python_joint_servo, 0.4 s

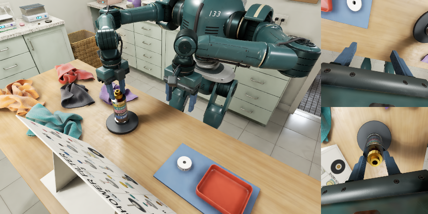R joints 91 21 -86 73 -89 94 -37, 544 -92 164, -1 1 -100, -100 0 1, 42. L joints 96 37 -88 98 -85 94 -118, 469 144 191, 1 0 -100, 0 -100 0, 80. Torso joints 417. Base. Camera 918 413 610, -60 -47 -65, -62 78 1
right.servo_j([1.593, 0.359, -1.506, 1.273, -1.556, 1.641, -0.651])
right.gripper.move(0.042)
left.servo_j([1.682, 0.643, -1.535, 1.719, -1.475, 1.649, -2.057])
left.gripper.move(0.080)
torso.move(0.417)
base.move(0.000, 0.000, 0.000)

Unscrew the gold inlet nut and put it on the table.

right.servo_j([1.630, 0.357, -1.550, 1.268, -1.515, 1.624, 0.326])
left.servo_j([1.690, 0.642, -1.531, 1.715, -1.467, 1.658, -2.058])
torso.move(0.412)
